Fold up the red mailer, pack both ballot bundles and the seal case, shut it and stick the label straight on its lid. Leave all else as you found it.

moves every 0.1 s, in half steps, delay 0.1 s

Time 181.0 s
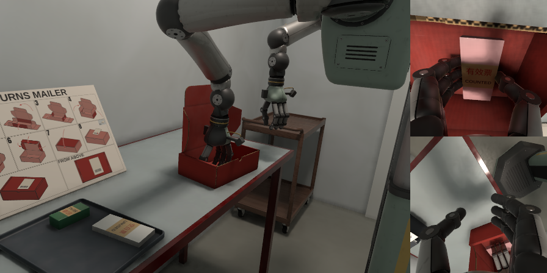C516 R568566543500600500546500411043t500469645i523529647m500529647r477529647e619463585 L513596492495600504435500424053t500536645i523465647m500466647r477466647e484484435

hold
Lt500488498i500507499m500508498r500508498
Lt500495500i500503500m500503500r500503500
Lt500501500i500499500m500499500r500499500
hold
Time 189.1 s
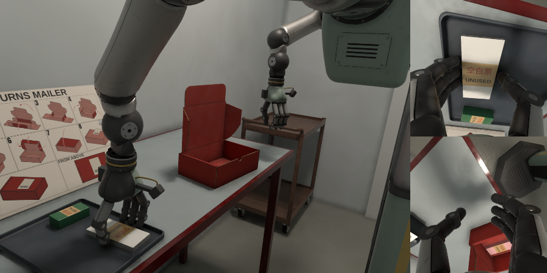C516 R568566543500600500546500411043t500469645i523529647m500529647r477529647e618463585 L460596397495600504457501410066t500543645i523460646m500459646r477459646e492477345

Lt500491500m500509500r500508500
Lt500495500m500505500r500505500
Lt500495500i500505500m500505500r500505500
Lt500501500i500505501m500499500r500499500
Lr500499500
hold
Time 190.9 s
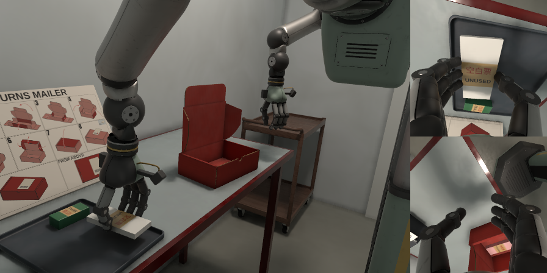C516 R568566543500600500546500411043t500469645i523529647m500529647r477529647e618463585 L461586398494600503457500410053t500536645i523465646m500465646r477465646e494474342

L551424537500506500500
L564442549500506500500e493482505
L570458557499506498500
L570470568499506498500
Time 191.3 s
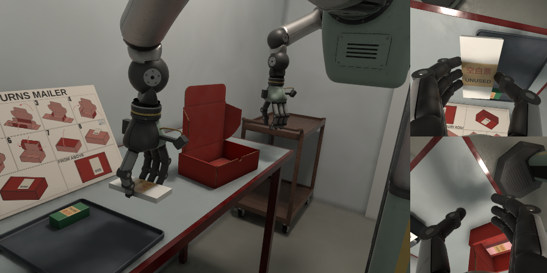C516 R568566543500600500546500411043t500469645i523529647m500529647r477529647e618463585 L472571406494600504453501412053t500536645i523465646m500465647r477465647e497470339

L568482573499506498500
L564492579500508500500
L563500582500508500500
L560502583500506500500e449500598
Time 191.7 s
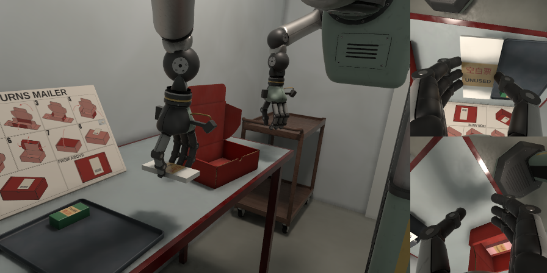C516 R568566543500600500546500411043t500469645i523529647m500529647r477529647e618463585 L486568423494600504449500414053t500536645i523465646m500465647r477465647e488469350

L560502583501506497500e451494604
Re500504500 L560502583501506497500e460500609
L562502584500506500500e464502618
L560502585500506500500e473488629
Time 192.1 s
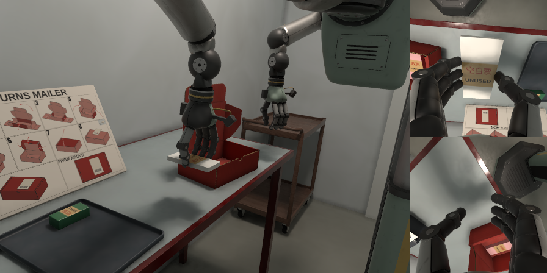C516 R568566543500600500546500411043t500469645i523529647m500529647r477529647e619463585 L499568441495600504445500416053t500536645i523465646m500465647r477465647e478469373

L558506584500508500500e484486631
L550506585502508499500e496494617
L542508588502506499500e504506610
L529508592502506499500
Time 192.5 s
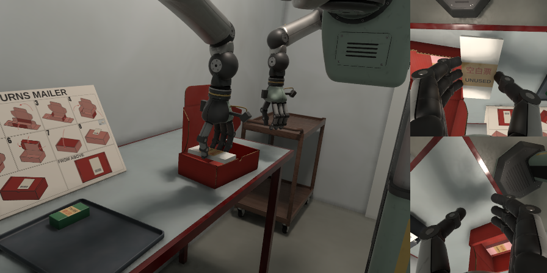C516 R568567543500600500546500411043t500469645i523529647m500529647r477529647e618463585 L510569460495600504441500419053t500536645i523465646m500465647r477465647e474467401

L520512596500508500500
L510516598500508500500
L503516599502506499500
L501514578502504499500
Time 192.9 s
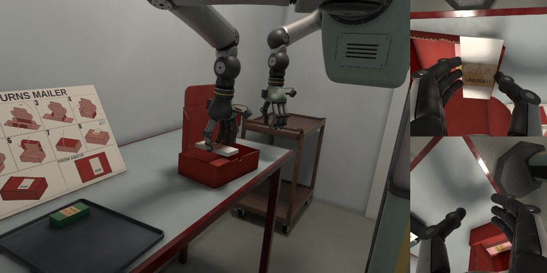C516 R568566543500600500546500411043t500469645i523529647m500529647r477529647e619463585 L514572481495600504437500423053t500536645i523465646m500465647r477465647e478470422

L501510554
L500504526501502502500
hold
hold
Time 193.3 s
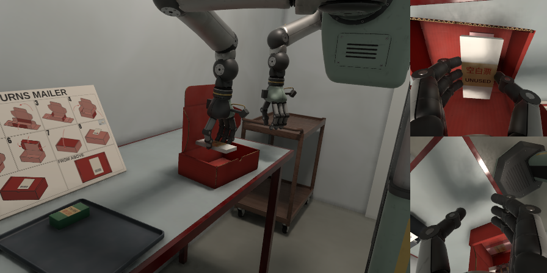C516 R568566543500600500546500411043t500469645i523529647m500529647r477529647e619463585 L514573492495600504435500424053t500536645i523465646m500465647r477465647e482472432

hold
hold
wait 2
L500502496
hold
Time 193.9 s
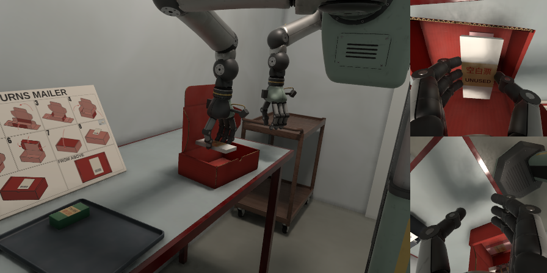C516 R568566543500600500546500411043t500469645i523529647m500529647r477529647e619463585 L514573492495600504435500424053t500536645i523465646m500465647r477465647e482472432

hold
L502500499
hold
L498510501
L492526506
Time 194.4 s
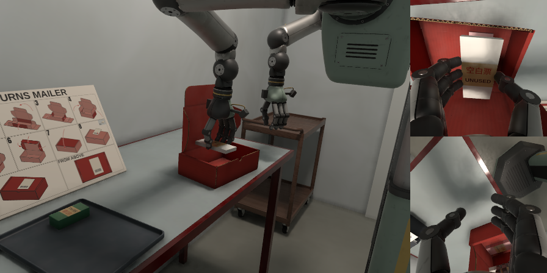C516 R568566543500600500546500411043t500469645i523529647m500529647r477529647e619463585 L514573491495600504435500424053t500536645i523465646m500465647r477465647e482472432

L490546507e507524510
L493562503e505530507
L498564501
L502556499
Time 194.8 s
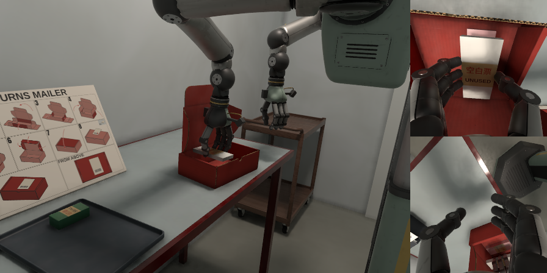C516 R568566543500600500546500411043t500469645i523529647m500529647r477529647e619463585 L512582493495600504435500424053t500536645i523465646m500465647r477465647e483477433

L501540497
L499528498
L499516498
L501506497
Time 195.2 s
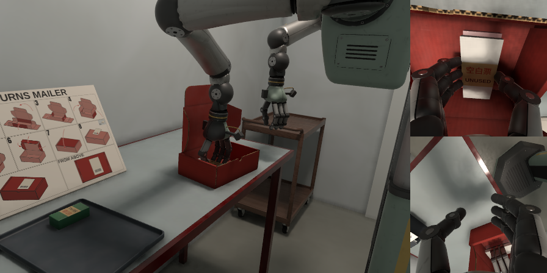C516 R568566543500600500546500411043t500469645i523529647m500529647r477529647e619463585 L512592493495600504435500424053t500536645i523465646m500465647r477465647e484483434

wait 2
Lt500489498i500506499m500507499r500507499
Lt500496500i500502500m500503500r500502500
Lt500501500i500499500m500499500r500499500
hold
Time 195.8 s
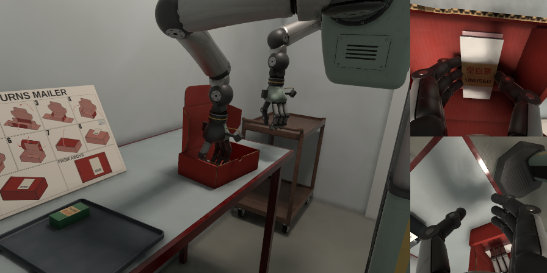C516 R568566543500600500546500411043t500469645i523529647m500529647r477529647e619463585 L512593493495600504435500424054t500536645i523465646m500465647r477465647e484484434

Li500499500m500499500r500499500
Lt500501500i500499500m500499500r500499500
Lt500503500i500497500m500497500r500497500
Lt500506500i500495500m500495500r500495500
L502502499t500505500i500496500m500496500r500496500
Lt500503500i500498500
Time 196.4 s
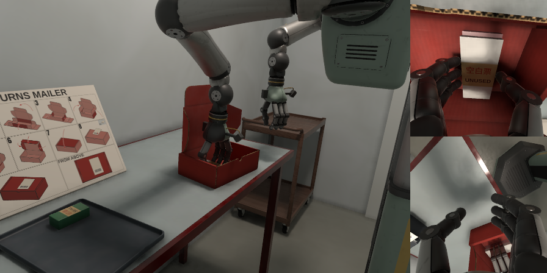C516 R568566543500600500546500411043t500469645i523529647m500529647r477529647e619463585 L512593493495600504435500424061t500540645i523461646m500461647r477461647e484484434

L501498497t500501500
L501476497
L502450495
L503426488500502500500e488450488
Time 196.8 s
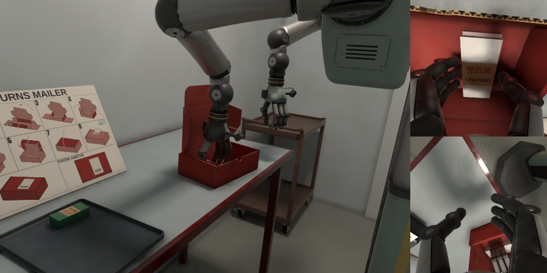C516 R568566543500600500546500411043t500469645i523529647m500529647r477529647e619463585 L512591493495600504435500424066t500543645i523459646m500459647r477459647e484483434

L504416474500508500500e483438475
L504428448500516500500
L503450420498524501500
L499470407497530499500
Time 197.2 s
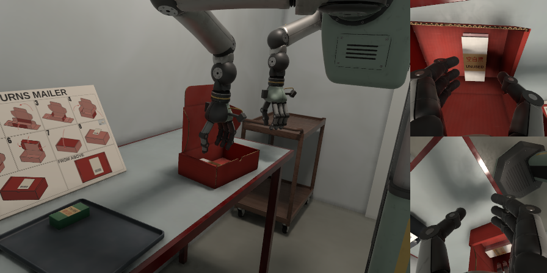C516 R568567543500600500546500411043t500469645i523529647m500529647r477529647e619463585 L512574487495600505431500428066t500543645i523459646m500459647r477459647e480471428

L494484400497534499500
L479492405497534499500
L462496412498536501500e489482403
L442500425498534501500e495484402
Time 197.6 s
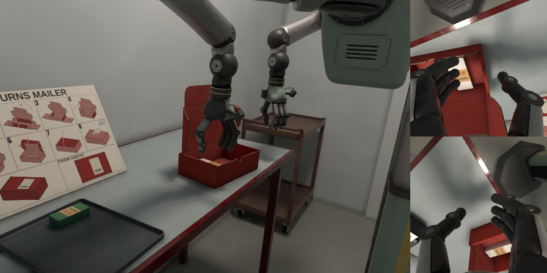C516 R568566543500600500546500411043t500469645i523529647m500529647r477529647e619463585 L510569467497600505415500447066t500543645i523459646m500459647r477459647e475467408

L429502435497534499500e501484406
L418504442497534499500
L416504447498532501500
L416504447498532501500
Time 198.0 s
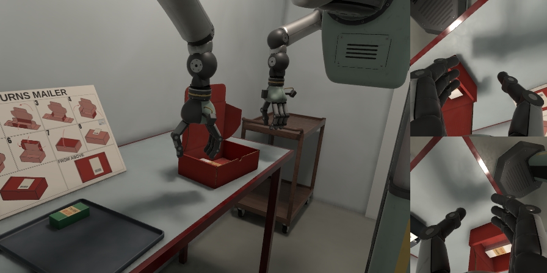C516 R568566543500600500546500411043t500469645i523529647m500529647r477529647e619463585 L495569452498600504404500471066t500543645i523459646m500459647r477459647e475464388

L415506445498534501500
L414504446498534501500
L414504448498534501500e511490465
L416504447498532501500
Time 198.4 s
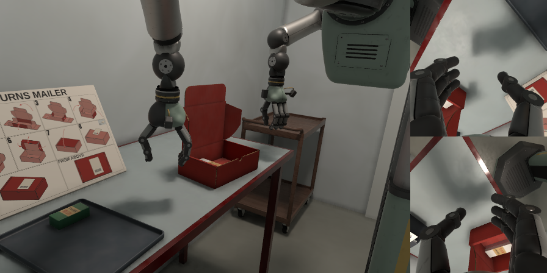C516 R568566543500600500546500411043t500469645i523529647m500529647r477529647e619463585 L476570440499600503400500495066t500543645i523459646m500459647r477459647e478463373

L416504447499532503500e510502472
L416504447499534503500e509512475
L416504447498534501500e505510482
L415506445498534501500e502504495
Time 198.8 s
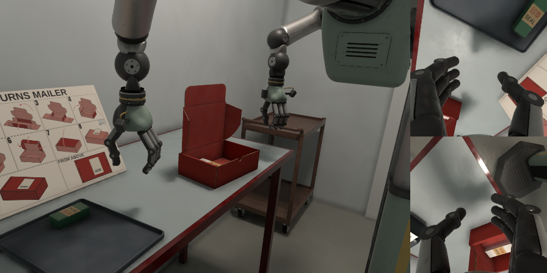C516 R568566543500600500546500411043t500469645i523529647m500529647r477529647e619463585 L457571429500600503402499520066t500543645i523459646m500459647r477459647e480463367

L418504446498532501500e499498503
L417502449498532501500
L417504449496532502500e492508517
L434504459499526503500e495514513
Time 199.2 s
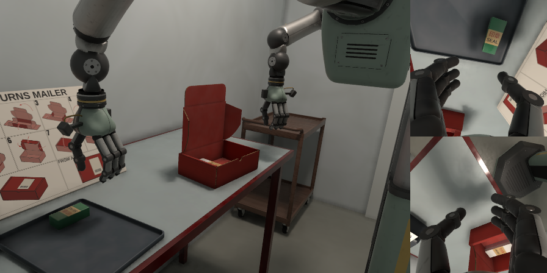C516 R568566543500600500546500411043t500469645i523529647m500529647r477529647e619463585 L439571417501600501410500543066t500543645i523459646m500459647r477459647e480463367

L456504469499518503500
L478502483499510503500
hold
hold
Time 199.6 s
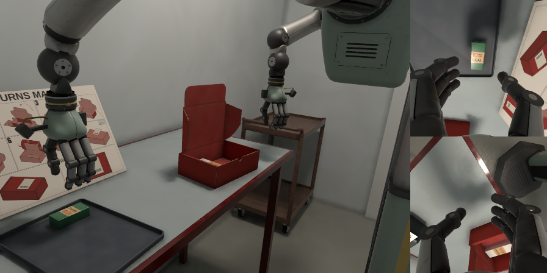C516 R568566543500600500546500411043t500469645i523529647m500529647r477529647e619463585 L428572411500600500417500556066t500543645i523459646m500459647r477459647e479465370

L502500499
L502500499500500500500
L503510497t500496500i500504500m500503500r500503500
L504530494500502500500t500493500i500507500m500507500r500507500
L504550494t500490500i500510500m500510500r500510500
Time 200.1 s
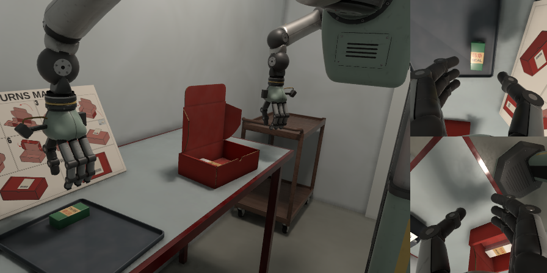C516 R568566543500600500546500411043t500469645i523529647m500529647r477529647e619463585 L428573410500600500417500556065t500542645i523460646m500459647r477460647e479465370

L503566492500502500500t500497500i500501500m500501500r500501500
L504570494t500492499i500504500m500504500r500504500
L503564497t500498500
L502550499t500498500i500501500m500502500r500502500
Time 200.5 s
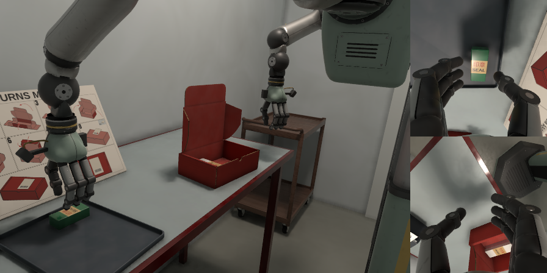C516 R568566543500600500546500411043t500469645i523529647m500529647r477529647e619463585 L428585409501600500418501557051t500535645i523466646m500466647r477466647e478472372

L502536499t500492499i500504500m500505499r500505499
L503520501t500499500i500501500m500501500r500501500
L502508499t500495499i500503499m500503499r500504499
Lt500502500i500501500m500500501r500500501
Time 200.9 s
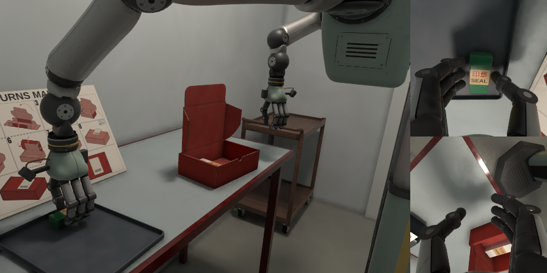C516 R568566543500600500546500411043t500469645i523529647m500529647r477529647e619463585 L428594409501600500418500557042t500530644i523470647m500470646r477470646e478477375

Lr500500501
Lr500499500
hold
Lm500500499
L503500501
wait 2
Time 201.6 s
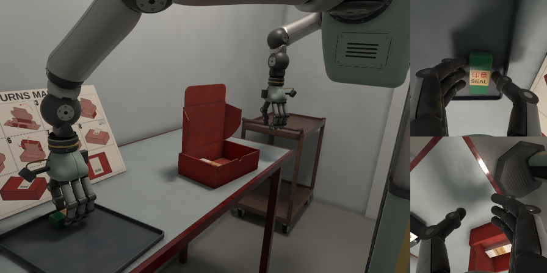C516 R568566543500600500546500411043t500469645i523529647m500529647r477529647e619463585 L428594409500600500418500557043t500531644i523470646m500470646r477470646e478477375

hold
Lt500497500i500503500m500503500r500503500
Lt500494500i500507500m500507500r500507500
Lt500491500i500510500m500510500r500510500
Lt500496500i500505500m500504500r500505500
Lt500501500i500501500m500499500r500500501
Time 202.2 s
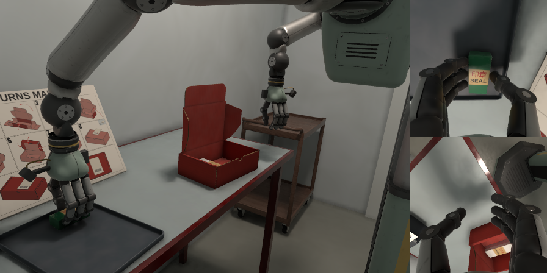C516 R568566543500600500546500411043t500469645i523529647m500529647r477529647e619463585 L428594409500600500418500557034t500527644i523476647m500476646r477476647e478477375

Lt500495498i500502499m500501499r500502499
Lt500488497i500505498m500505499r500505498
Lt500484495i500508497m500508498r500508497
L502490499i500508498r500507498
L502474499r500508498
L503448501t500486496i500508498
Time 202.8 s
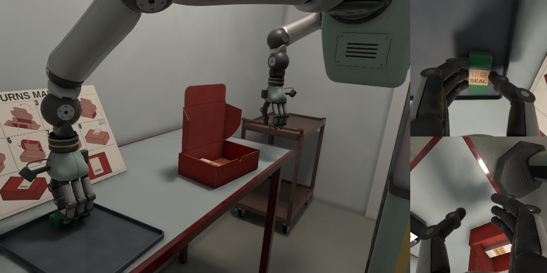C516 R568566543500600500546500411043t500469645i523529647m500529647r477529647e619463585 L428593409500600500418500557031t500526644i523477646m500477646r477477646e478476375

L511424506
L525414518
Re500498500 L548426531500502500500e509456476
L565444544
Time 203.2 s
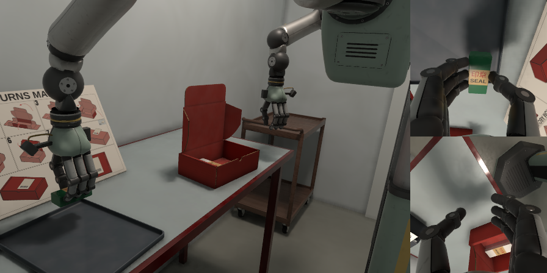C516 R568566543500600500546500411043t500469645i523529647m500529647r477529647e619463585 L431578411500600500418500557031t500525644i523477646m500477646r477477646e479468369

L577460552499502498500
L582474554499502498500
L584486553
L586492554500502500500
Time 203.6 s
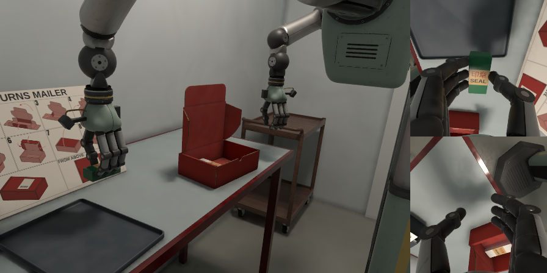C516 R568566543500600500546500411043t500469645i523529647m500529647r477529647e618463585 L446569422500600500419500559031t500525644i523477646m500477646r477477646e480463366

L588498553e492496523
L588500553e490498528
L587502552501502497500e489498535
L587504552e488504542
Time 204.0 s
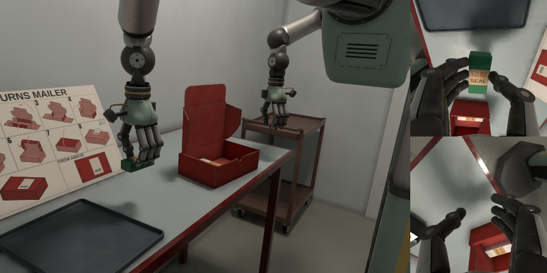C516 R568566543500600500546500411043t500469645i523529647m500529647r477529647e618463585 L465568433499600500420500559031t500525644i523477646m500477646r477477646e479463370

L587502552500502500500e486504549
L587502552500502500500e486504554
L588502553e487504566
L588502553501502497500
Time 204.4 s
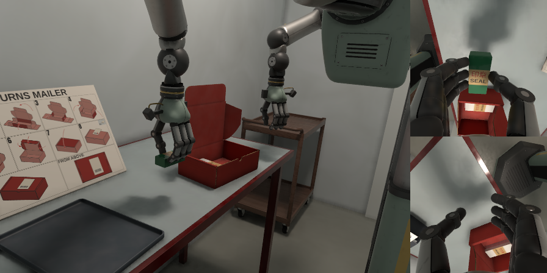C516 R568566543500600500546500411043t500469645i523529647m500529647r477529647e618463585 L483568445500600500421500561031t500525644i523477646m500477646r477477646e476463380

L586502552
L585504555500502500500
L580504559500502500500
L573504569
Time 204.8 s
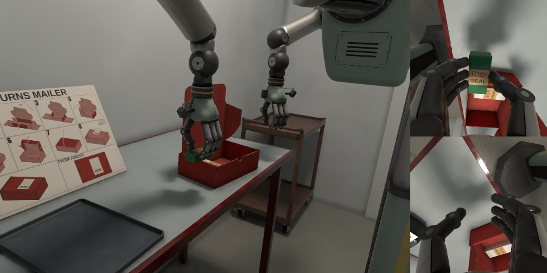C516 R568566543500600500546500411043t500469645i523529647m500529647r477529647e618462585 L502568457500600500421500562031t500525644i523477646m500477646r477477646e474465397

L564506577500502500500e515510607
L552508586500504500500e520504607
L543510590
L535510592502502499500
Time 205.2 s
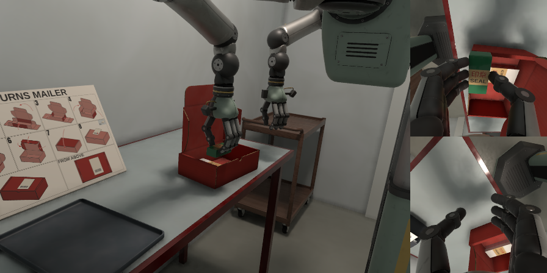C516 R568566543500600500546500411043t500469645i523529647m500529647r477529647e618463585 L516570474500600500423500563031t500525644i523477646m500477646r477477646e477467420

L533510592
L531510593
L533512592500502500500
L529510583
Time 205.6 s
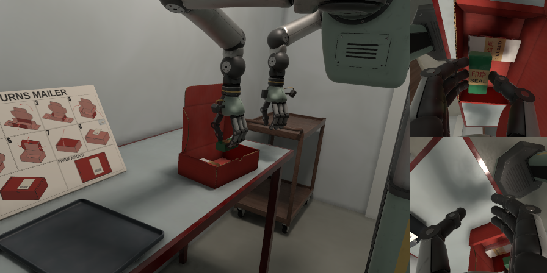C516 R568566543500600500546500411043t500469645i523529647m500529647r477529647e618463585 L523572494501600500423501564031t500525644i523477646m500477646r477477646e485471439

L522506562
L513504536
L506502515
hold
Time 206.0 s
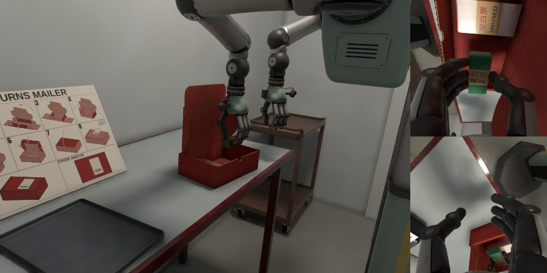C516 R568566543500600500546500411043t500469645i523529647m500529647r477529647e618463585 L528573509501600499424501565031t500525644i523477646m500477646r477477646e493473452

hold
hold
hold
L500502496
hold
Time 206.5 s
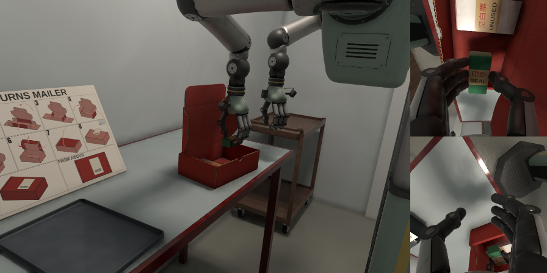C516 R568566543500600500546500411043t500469645i523529647m500529647r477529647e618463585 L528573509501600500424501565031t500525644i523477646m500477646r477477646e494473452

L500502496
hold
hold
hold
L499520498
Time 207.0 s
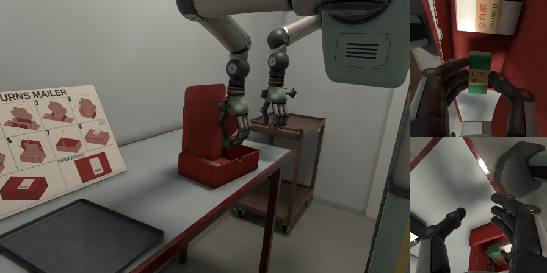C516 R568566543500600500546500411043t500469645i523529647m500529647r477529647e618463585 L528573509501600500424501565031t500525644i523477646m500477646r477477646e493473452

L497540499
L497558499
L500568500e513536510
L502562499e512530508
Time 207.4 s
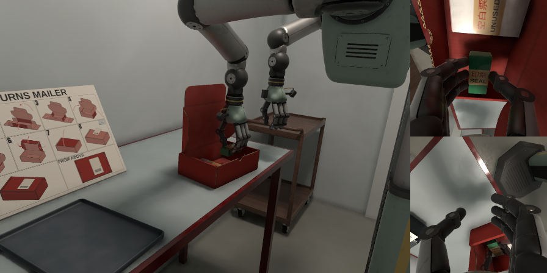C516 R568566543500600500546500411043t500469645i523529647m500529647r477529647e618463585 L527583509501600499424501564031t500525644i523477646m500477646r477477646e494478452

L501552497
L501536497
L501522497
L501510497
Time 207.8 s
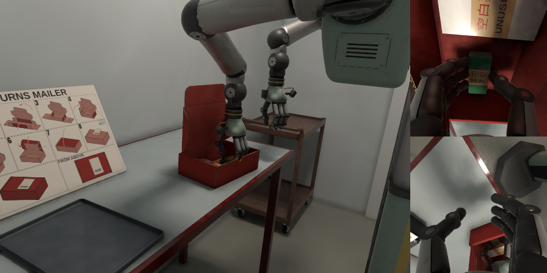C516 R568566543500600500546500411043t500469645i523529647m500529647r477529647e618463585 L528593509501600500424501565031t500525644i523477646m500477646r477477646e497484454

L501504497
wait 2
Lt500493498i500504499m500504499r500504499
Lt500499500i500501500m500501500r500501500
Lt500501500i500499500m500499500r500499500
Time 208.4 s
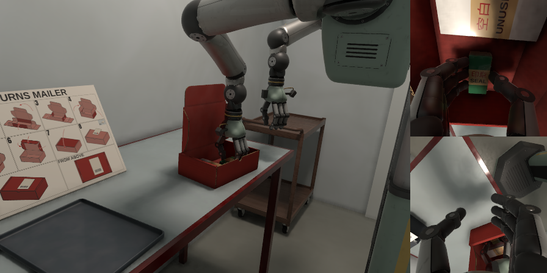C516 R568566543500600500546500411043t500469645i523529647m500529647r477529647e618463585 L528594509501600500424501565032t500526644i523476646m500476646r477477646e497485454

Lm500499500
Lt500500499i500499500m500499500r500499500
Lt500501500i500499500m500499500r500499500
Lt500504500i500496500m500496500r500496500
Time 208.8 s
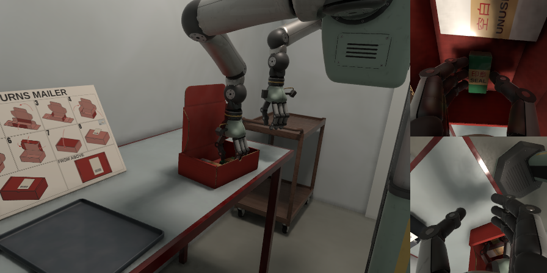C516 R568566543500600500546500411043t500469645i523529647m500529647r477529647e618463585 L528594509501600500424501565035t500528644i523475647m500475646r477475647e497485454

hold
Lr500496500
Lt500501500i500498500m500498500
L501486497t500501500
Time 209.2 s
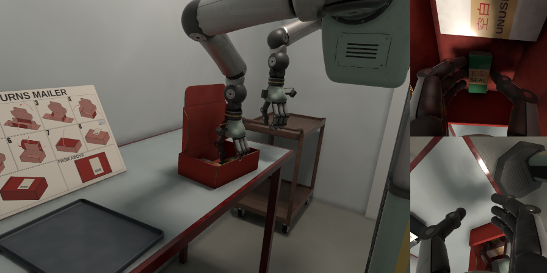C516 R568566543500600500546500411043t500469645i523529647m500529647r477529647e618463585 L528594509501600500424501565042t500531644i523471647m500471646r477471647e497484454

L504462494
L507434491
L507410486
L502400480500502500500
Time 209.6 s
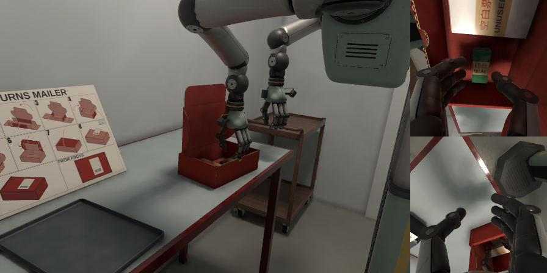C516 R568566543500600500546500411043t500469645i523529647m500529647r477529647e618463585 L529583508500600500424500565043t500531644i523470647m500470646r477470647e495480452

L493400473e476418475
L483402466e481400471
L478406459e483392461
L475408456e483408451
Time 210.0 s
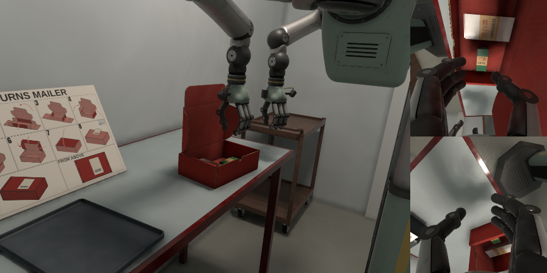C516 R568566543500600500546500411043t500469645i523529647m500529647r477529647e618462585 L526561502500600500424500565043t500531644i523470647m500470646r477470647e490462447

L471406454e484420442
L471408454e494414440
L470408456e498414435
L474418461
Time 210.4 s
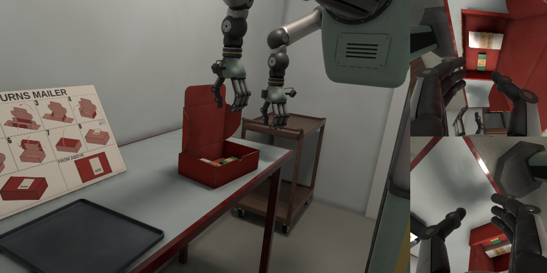C516 R568566543500600500546500411043t500469645i523529647m500529647r477529647e618463585 L520540493500600500424500565043t500531644i523470647m500470646r477470647e487443435

L482438469
L489462479
L494486492
hold
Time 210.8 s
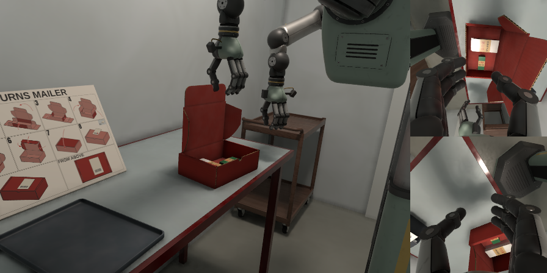C516 R568566543500600500546500411043t500469645i523529647m500529647r477529647e619463585 L516528487501600500424500565043t500531644i523470647m500470646r477470647e486433424

L502502499
hold
hold
B499500499
B491502492
